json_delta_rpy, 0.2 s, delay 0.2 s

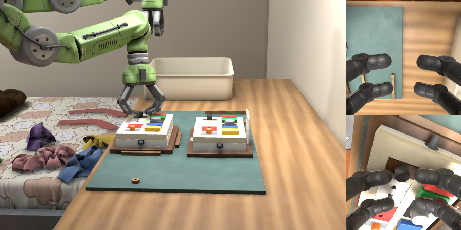R 458 111 66, 6 -17 -98, 94 35 0, 23, tips 18 -20 130, 18 20 131, -18 19 130, -18 -19 131. L 474 386 259, 0 0 -100, 6 100 0, 26, tips 18 21 131, 18 -21 131, -18 -20 130, -18 21 131. Base. Camera 610 -1187 430, -5 96 -27, 100 4 -2

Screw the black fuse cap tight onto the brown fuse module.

{"right": {"position": {"x": 3.6, "y": 6.1, "z": -0.8}, "rotation": {"roll": 0.0, "pitch": 0.4, "yaw": 20.1}}}
